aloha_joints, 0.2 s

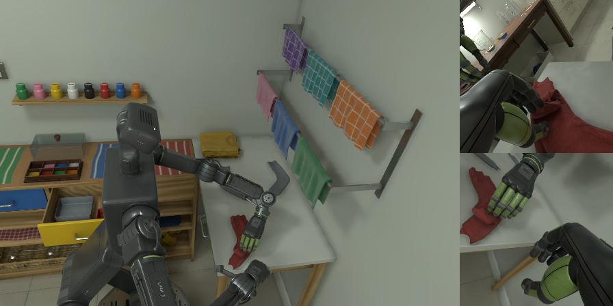R joints 51 80 -73 118 85 -23 -14, 429 -250 265, 19 18 -97, 68 68 26, 34, tips 15 22 124, 22 71 125, 4 71 125, -13 72 122, -28 74 109. L joints 64 0 -71 38 111 -89 -101, 462 -56 199, -17 -19 -97, 64 72 -26, 21, tips 15 -29 124, 21 -65 126, 4 -64 126, -12 -65 122, -27 -67 109. Torso joints 426. Base. Camera 68 -898 1383, 25 76 -60, 97 -24 10
[1.118, 0.008, -1.234, 0.666, 1.937, -1.548, -1.764, 0.21, 0.015, -0.029, 0.124, 0.021, -0.065, 0.126, 0.004, -0.064, 0.126, -0.012, -0.065, 0.122, -0.027, -0.067, 0.109, 0.893, 1.400, -1.268, 2.065, 1.480, -0.406, -0.237, 0.35, 0.015, 0.022, 0.124, 0.022, 0.071, 0.125, 0.004, 0.071, 0.125, -0.013, 0.072, 0.122, -0.028, 0.074, 0.109, 0.426, 0.000, 0.000, 0.000]

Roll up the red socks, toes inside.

[1.152, 0.041, -1.272, 0.785, 1.874, -1.514, -1.671, 0.23, 0.015, -0.027, 0.124, 0.021, -0.066, 0.125, 0.004, -0.066, 0.125, -0.012, -0.067, 0.122, -0.027, -0.069, 0.109, 0.893, 1.400, -1.268, 2.066, 1.480, -0.406, -0.238, 0.36, 0.015, 0.022, 0.124, 0.021, 0.071, 0.125, 0.004, 0.071, 0.125, -0.013, 0.072, 0.121, -0.027, 0.073, 0.109, 0.426, 0.000, 0.000, 0.000]
